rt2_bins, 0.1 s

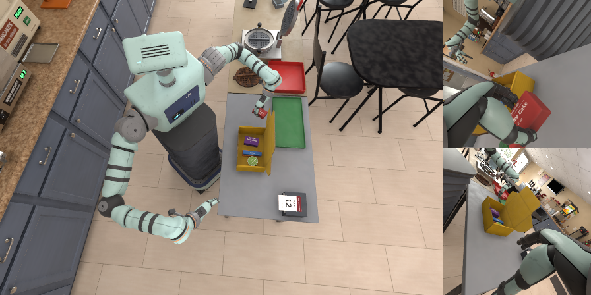R 473 -224 239, 2 18 -98, 9 98 18, 81, tips 13 -10 103, 18 89 104, 3 90 105. L 267 373 108, 16 -4 -99, -9 99 -5, 43, tips 13 -8 105, 18 -65 105, 3 -64 105. Base. Camera 600 -229 1171, -29 25 -93, 70 71 -3

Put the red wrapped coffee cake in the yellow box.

0 128 128 128 128 128 128 0 128 128 128 128 128 128 128 128 128 135 110 134 129 131 145 164 128 128 128 128 128 128 128 128 128 128 128 128
